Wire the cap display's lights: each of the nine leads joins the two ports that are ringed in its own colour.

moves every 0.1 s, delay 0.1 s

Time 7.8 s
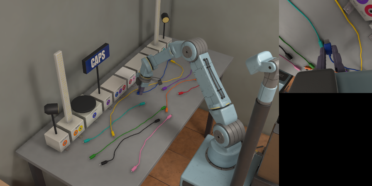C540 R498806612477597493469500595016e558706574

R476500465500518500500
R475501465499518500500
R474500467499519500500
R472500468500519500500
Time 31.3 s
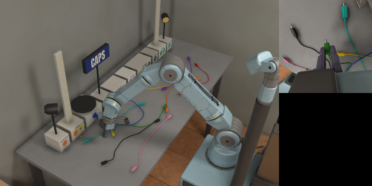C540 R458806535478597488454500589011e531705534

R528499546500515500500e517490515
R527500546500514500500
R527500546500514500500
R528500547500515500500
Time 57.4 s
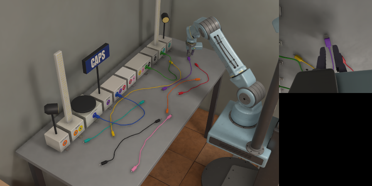C540 R580812726499597524600500502018e589717646

hold
hold
hold
R499506501500499500507
R499513501500498500500
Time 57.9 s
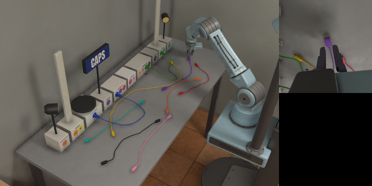C540 R580812726499597524600500502018e589717646

R499518501500497500500
R499518501
R499515501501499500500
R499511500
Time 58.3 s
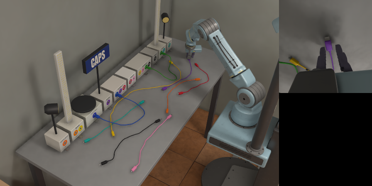C540 R580818726498597524600500505025e589720649

R500506500
hold
hold
hold
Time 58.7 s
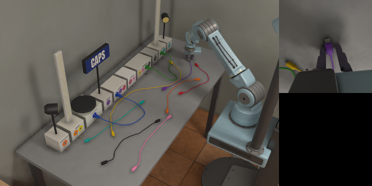C540 R580821726498597525600500506025e588722650

R500499500500500500475
hold
hold
hold
hold
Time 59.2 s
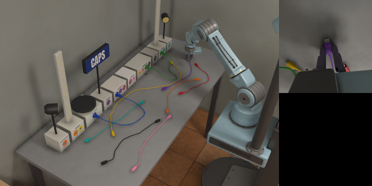C540 R580821726498597525600500506016e588722649

hold
hold
hold
R498492497500499500500
R495483493500498500500
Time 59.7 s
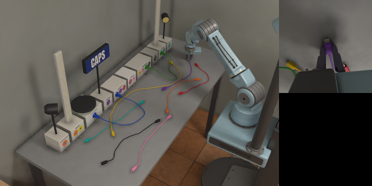C540 R580821726498597525600500506015e588722649

R487476484500496500500
R478475474500493500500
R472477466500491499500
R469481462500491499500
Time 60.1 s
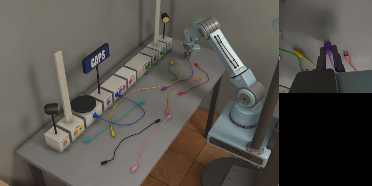C540 R573811718496597525599500514015e587712638

R469488460499491500500
R469493458499491500500
R469496457500491500500
R468499456500492500500
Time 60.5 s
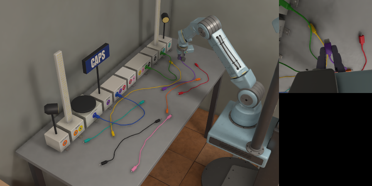C540 R559806700494597523596500527015e584705626

R469500457500492500500
R469500456500491500500
R469499456500491500500
R469499457499492500500
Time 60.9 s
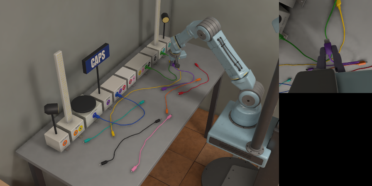C540 R546805681491597523592500540015e580702614

R469500456499492500500
R469500457500492500500
R468500457500491500500
R468500458500491500500e490502472
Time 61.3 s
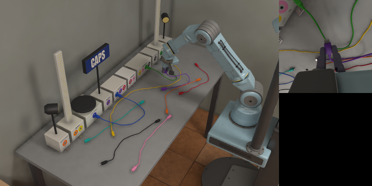C540 R534805664488597521587500549015e578702605

R467499457500492501500
R466499458500492501500
R466500460500491500500
R464500459500491500500
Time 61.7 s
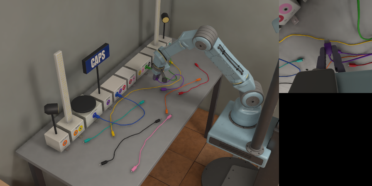C540 R519805646485597520580500560015e573703594

R464500460500492500500
R464499462500492500500
R462499462500491500500
R461499462500491500500
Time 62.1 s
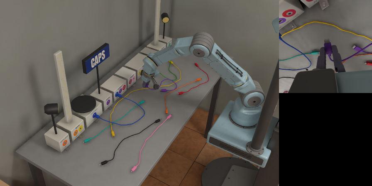C540 R504805629483597518572500570015e568707585

R462500463499491500500
R461500463499491501500
R461500464500492501500
R462501465500492500500
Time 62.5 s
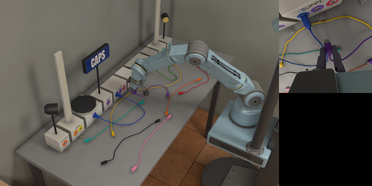C540 R484805610480597514560500580015e561717577

R462504469500493500500
R463507475500495501500
R467512483
R473515490
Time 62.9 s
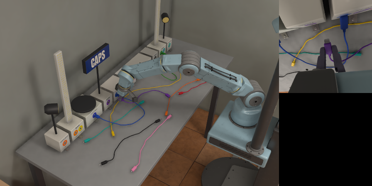C540 R470806599479597513553500585015e554727574

R484515496500500500500
R493512499
R498507500
hold
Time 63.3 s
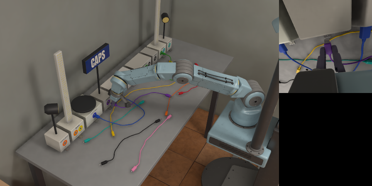C540 R462812596479597513552500585015e549737575

hold
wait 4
R499500500
R498499501
R497499502
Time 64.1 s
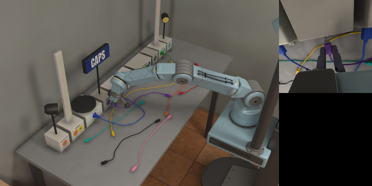C540 R462813596479597513553500585015e549738575

R496499503
R496500503
R497500502
R497500502
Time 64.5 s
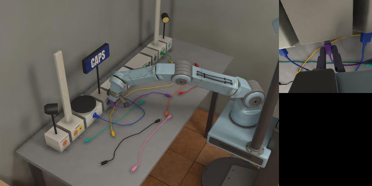C540 R460813597479597513553500585015e548740576

R496500502
R496500502
R497500502
R497500503
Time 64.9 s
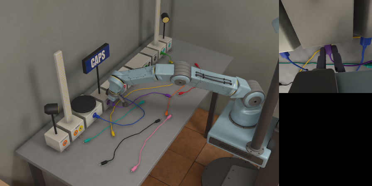C540 R459813598479597513553500585015e547742577

R495500504
R494500504
R494500504
R493500504
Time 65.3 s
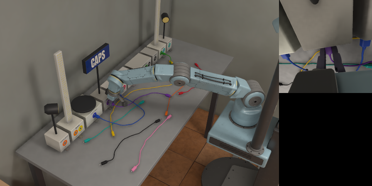C540 R458813598480597513553500585015e546744578

R492500505
R491500505
R492500505
R492500505
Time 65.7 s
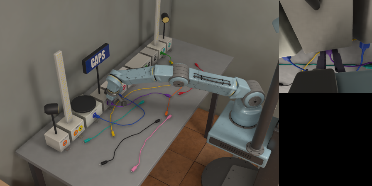C540 R457813599480597512553500585015e545746579

hold
hold
R496500502500500501500
R500500500500500500500
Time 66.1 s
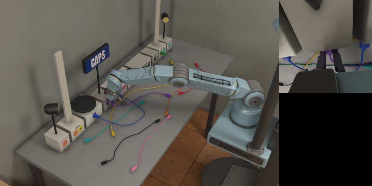C540 R457813599481597512553500585015e545747579

R501500499
hold
hold
R501500499500500500510
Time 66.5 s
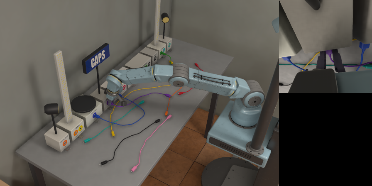C540 R457813599481597512553500585015e546745579

R501500499500500500507
hold
hold
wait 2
R502493498500502500500
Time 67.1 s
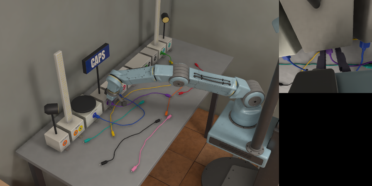C540 R457813599481597512553500585023e546745579

R504487496500505500500
R507486495500510500500
R509490495500515500500
R510490494500517500500
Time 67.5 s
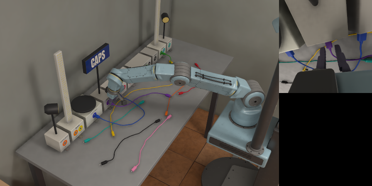C540 R459809597482597514560500580023e547742576

R511490494500518500500
R512492497500519499500
R514494499500519499500
R516497503500518500500e506491486
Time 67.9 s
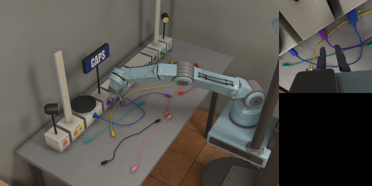C540 R464804595486597518579500561023e549737571

R518499506500518500500
R519500508500519500500
R519501510500519500500
R519502510500518500500
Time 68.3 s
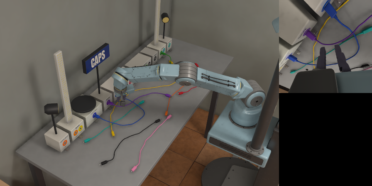C540 R472804598492597522594500533023e553732565

R519502510500518500500
R520501509500519500500
R520501509500519499500
R519502510500518499500
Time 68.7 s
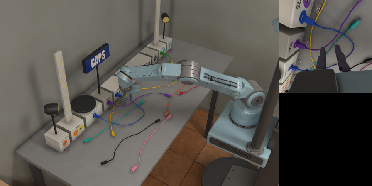C540 R481804602499597523600500505023e555729562

R519502509500518500500
R519501508500518500500
R519501509500518500500
R519501510500519500500
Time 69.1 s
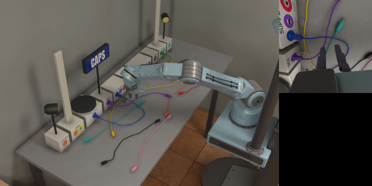C540 R488805606504597523598500481023e556728561

R520501509500519500500
R520501509500518499500
R519502509499518499500
R519502509500519500500
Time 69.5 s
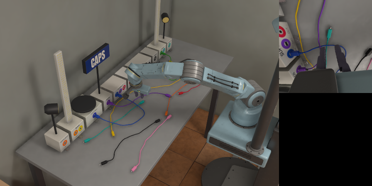C540 R497805610511597521589500454023e557726560

R519502509500518500500
R520501509500518500500e501500497
R520501509500519500500
R519501508500519499500
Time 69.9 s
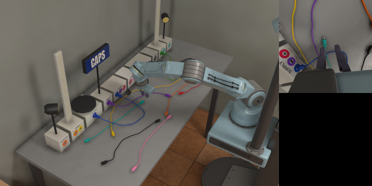C540 R507806614516597517570500429023e558726558

R519501509500518499500
R519502509500518500500
R519502508500518500500
R519501509500519500500
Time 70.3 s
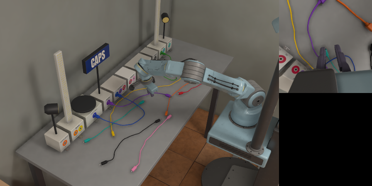C540 R514806617520597512551500414023e558726559

R519501509500519500500
R519501508500518500500
R519502508500518500500
R518502508500519499500
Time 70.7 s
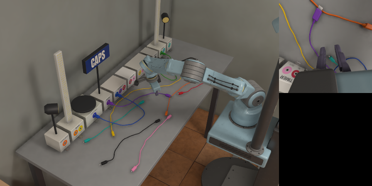C540 R522807621523597506525500403023e558725559

R518502509499519499500
R517503508499518500500
R517503508500518500500
R516504507500518500500
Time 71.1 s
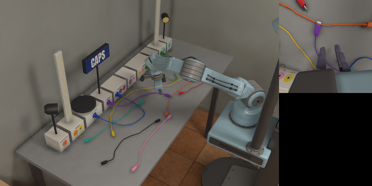C540 R530808625524597499496500400023e557725561

R515505507500518500500
R514505507500518500500
R513505506500517499500
R512504505500515500500e495507502
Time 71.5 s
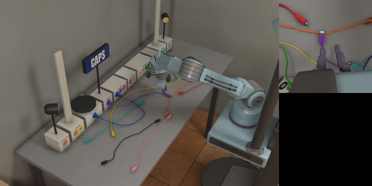C540 R538810628523597492466500406023e556728564

R510503505500513500500
R507502503500509500500
R505501502500505500500
R502501500500502500500
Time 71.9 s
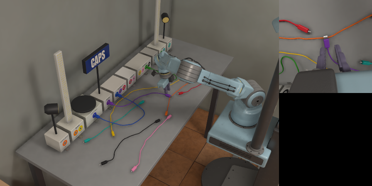C540 R542811630521597488450500413023e554729564

hold
hold
R500500500500500500500
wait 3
R500506502500500499503
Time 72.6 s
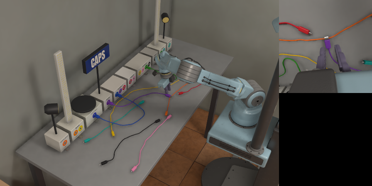C540 R542812630521597488449500414023e554729564

R500512503
R500516504
R501516503499500500500
R500515502
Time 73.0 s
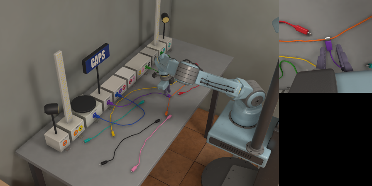C540 R542817631522597488449500414026e552733566

R500510501
R500505500
hold
R500500500
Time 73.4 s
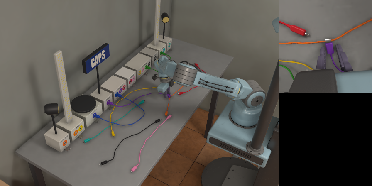C540 R542821631522597487449500414026e551736567

hold
R500500500500500499474
R500500500
hold
hold
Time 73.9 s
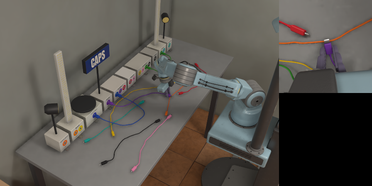C540 R542821631523597487449500414016e551736567

hold
hold
hold
hold
R498491500500498500500
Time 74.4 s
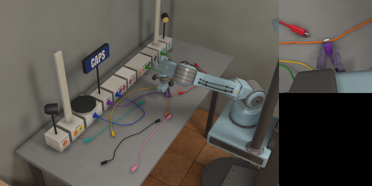C540 R542821631523597487449500414016e551736567

R496484499500496500500
R495486499500491500500
R493492499500486500500
R491494499500482500500
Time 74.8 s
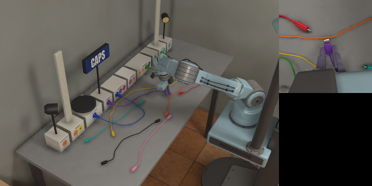C540 R540816631524597489458500409016e552732567

R491494499500481500500
R491494500500482501500
R491494500500482501500
R491494499500481500500
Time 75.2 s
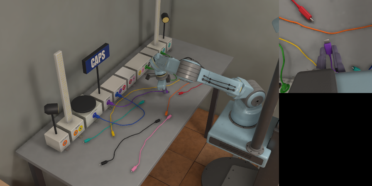C540 R536813631525597497488500401016e555728566

R491495499501481500500
R491495499501482500500
R491494500500482500500
R490494500500481500500
